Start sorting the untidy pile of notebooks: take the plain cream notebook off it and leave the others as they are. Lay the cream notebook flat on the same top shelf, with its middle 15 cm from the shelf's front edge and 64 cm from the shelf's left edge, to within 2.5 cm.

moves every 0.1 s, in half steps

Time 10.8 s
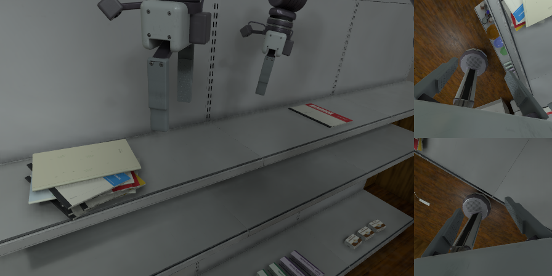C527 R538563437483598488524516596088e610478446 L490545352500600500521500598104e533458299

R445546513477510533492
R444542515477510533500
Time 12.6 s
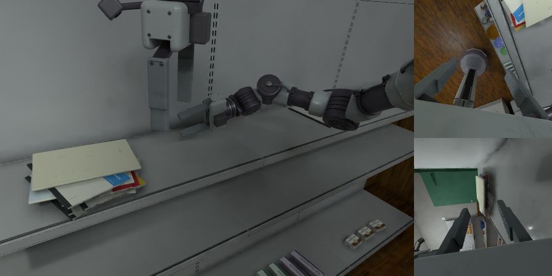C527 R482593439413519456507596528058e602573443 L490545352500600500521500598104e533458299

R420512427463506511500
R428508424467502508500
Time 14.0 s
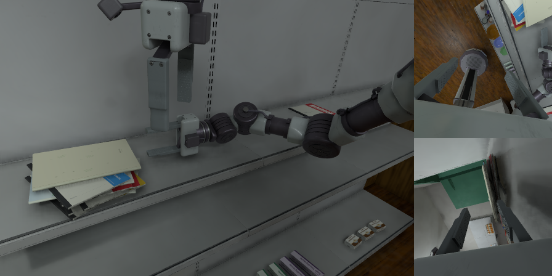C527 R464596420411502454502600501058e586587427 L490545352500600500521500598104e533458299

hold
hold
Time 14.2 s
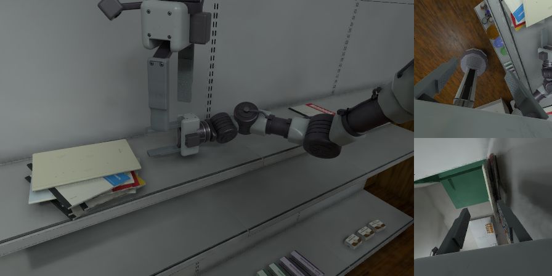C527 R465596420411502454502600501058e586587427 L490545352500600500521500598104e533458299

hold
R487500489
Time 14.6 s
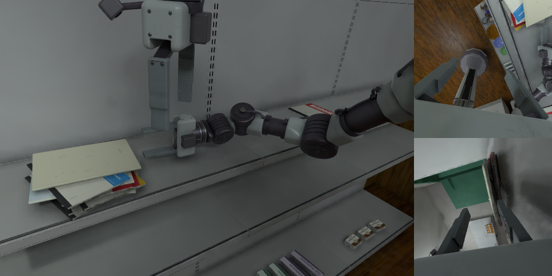C527 R461596418411502454502600501058e583587427 L490545352500600500521500598104e533458299

R457500474 L502500496
R459498475
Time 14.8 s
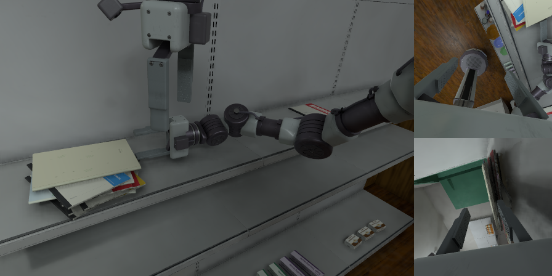C527 R456596415412502453502600501058e579586425 L490545352500600500521500598104e533458299

R466496479
R477496484
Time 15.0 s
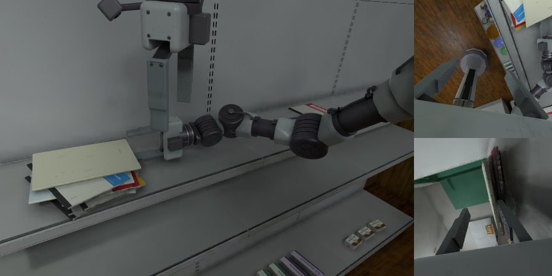C527 R453596414411502454502600501058e576586424 L490545352500600500521500598104e533458299

R484496488500500500460
R494494490501500498460
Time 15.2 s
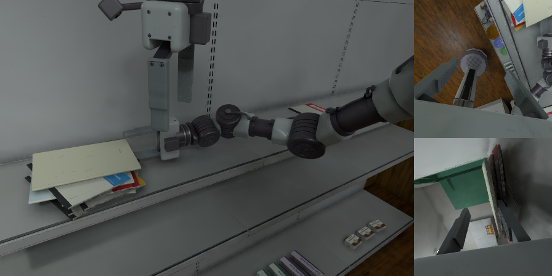C527 R451596413411502453502600501053e574585423 L490545352500600500521500598104e533458299

R501492494503500495460
R504490497504500493460
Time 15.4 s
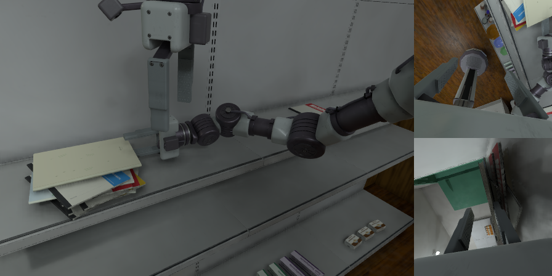C527 R451595413412505454504600502036e573585423 L490545352500600500521500598104e533458299

R503490499503500495460
R501494498502500496500
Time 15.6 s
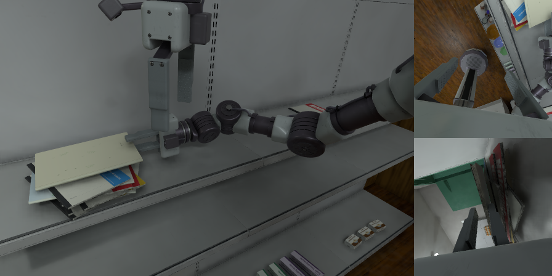C527 R451595413412507454506600503018e574584424 L490545352500600500521500598104e533458299

R502494496
R505488498
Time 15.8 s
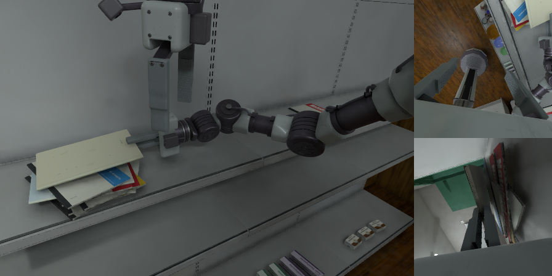C527 R451595413412507454506600503008e573584424 L490545352500600500521500598104e533458299

R509482500
R509482500
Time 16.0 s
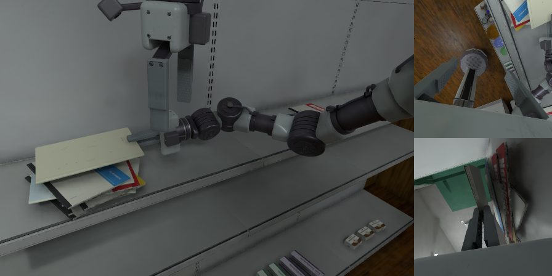C527 R452593413412508454507600503006e574584425 L490545352500600500521500598104e533458299

hold
hold
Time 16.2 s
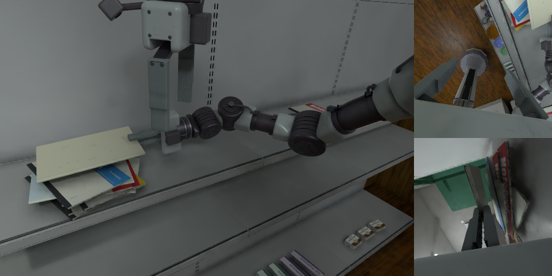C527 R452593413412508454507600503006e575584425 L490545352500600500521500598104e533458299

hold
R514496507
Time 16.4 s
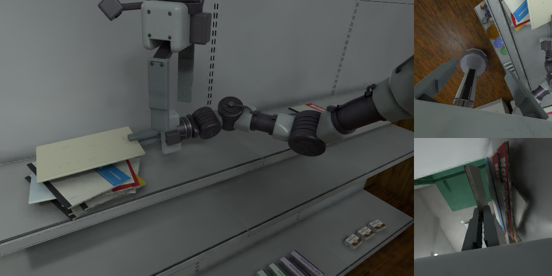C527 R452593413412508454507600503006e575584425 L490545352500600500521500598104e533458299

R531496518499498502500
R553496533499496502500
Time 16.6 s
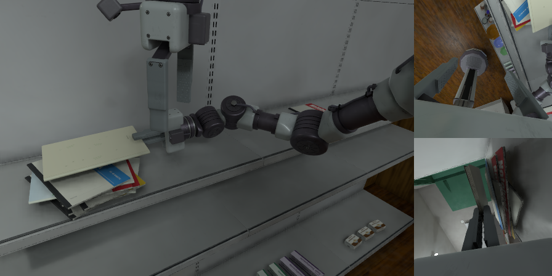C527 R456593416412508453507600503006e577584426 L490545352500600500521500598104e533458299

R566494542
R579494552501496503500
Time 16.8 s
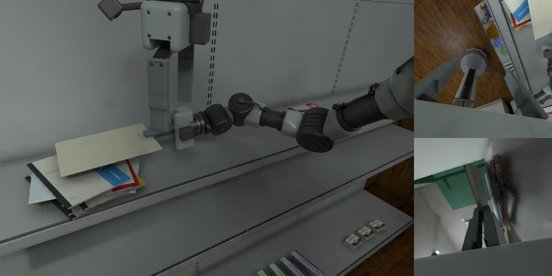C527 R463593421413508452507600503006e582583429 L490545353500600500521500598104e533458299

R586496556501496503500
R590496558499496502500
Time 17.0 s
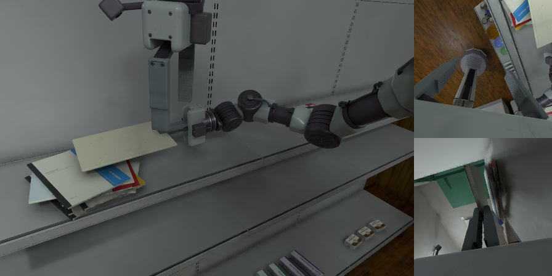C527 R471593427413507451506600504006e588582433 L490545353500600500521500598104e533458299

R590496558499496502500
R590496558499496502500
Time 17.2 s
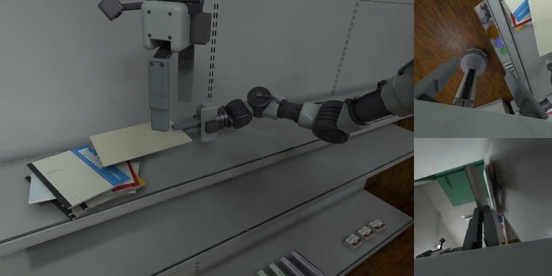C527 R480593433414507449506600504006e595580436 L490545352500600500521500598104e533458299

R590496558
R590498558499498502500
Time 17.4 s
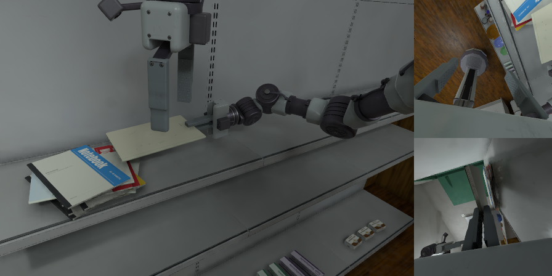C527 R489593440415507449506600504006e601577439 L490545352500600500521500598104e533458299

R591496556499496502500
R591496556500496500500
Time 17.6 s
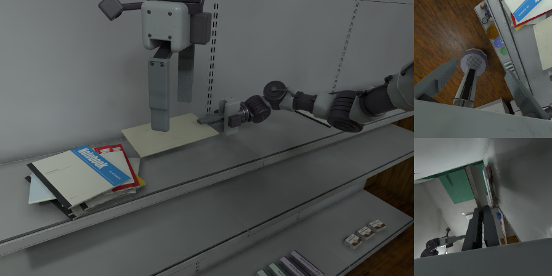C527 R498593446415507447506600504006e606573442 L490545352500600500521500598104e533458299

R591498559
R590504558504498497500
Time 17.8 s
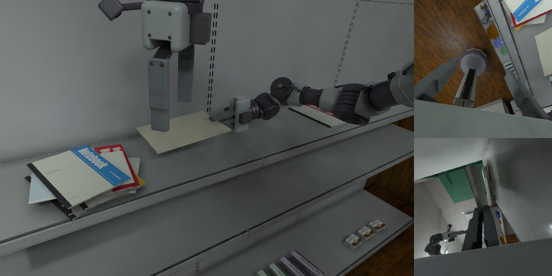C527 R505593450416507447506600504006e610569445 L490545353500600500521500598104e533458299

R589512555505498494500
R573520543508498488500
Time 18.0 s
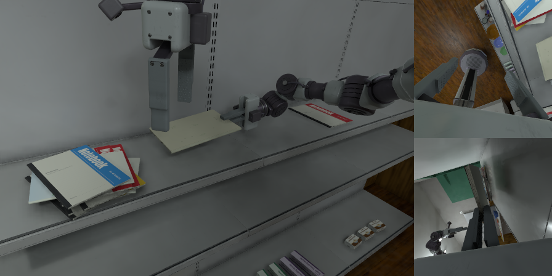C527 R516595458416511446509599506006e613563448 L490545353500600500521500598104e533458299

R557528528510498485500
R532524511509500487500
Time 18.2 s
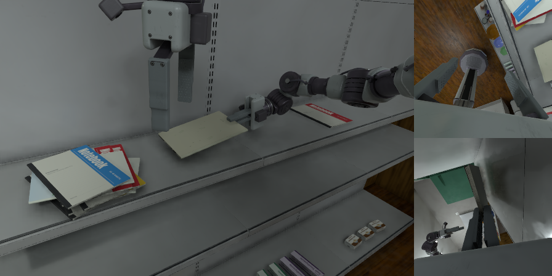C527 R520598461418518446515598510006e615559450 L490545353500600500521500598104e533458299

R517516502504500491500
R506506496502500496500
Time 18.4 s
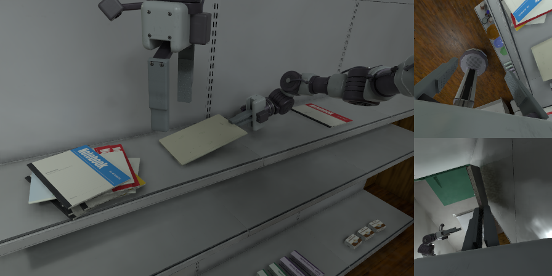C527 R521600461418521447518598511006e615558450 L490545352500600500521500598104e533458299

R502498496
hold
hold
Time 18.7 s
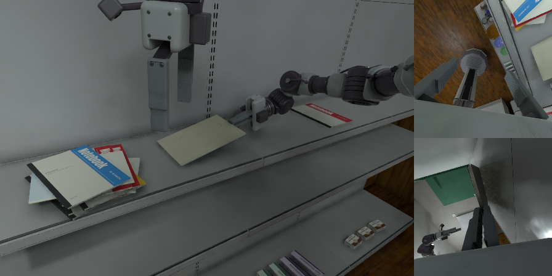C527 R521600462418521447518598512006e615557451 L490545352500600500521500598104e533458299

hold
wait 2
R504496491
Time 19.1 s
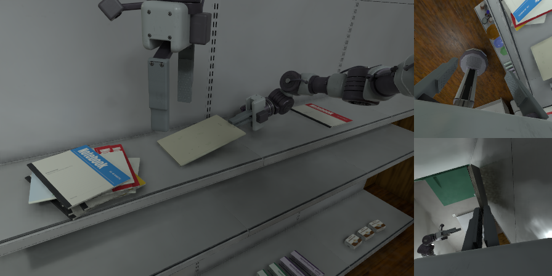C527 R521600462418521447518598512006e615557451 L490545352500600500521500598104e533458299

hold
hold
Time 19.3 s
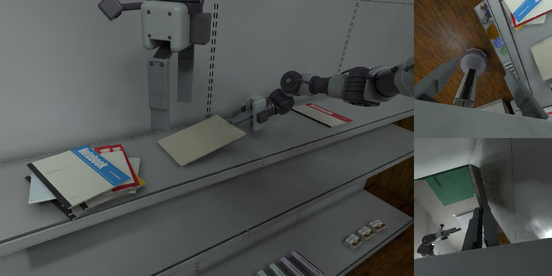C527 R521600461418521447518598512006e616558450 L490545352500600500521500598104e533458299

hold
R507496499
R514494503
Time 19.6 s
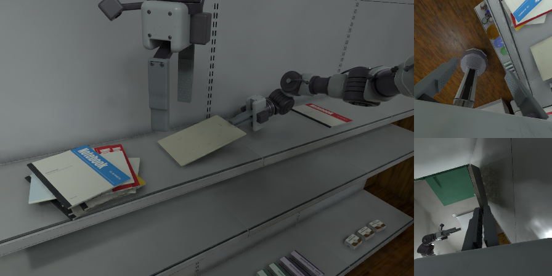C527 R521600461418521447518598512006e616558450 L490545352500600500521500598104e533458299

R521494508501500498500
R524496510501500498518
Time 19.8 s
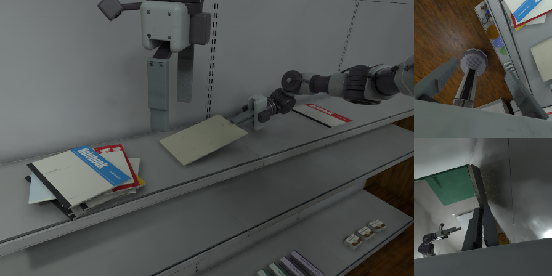C527 R523600462418522447518598512006e616556451 L490545352500600500521500598104e533458299

R520500505502500496500
R513502500505500494522
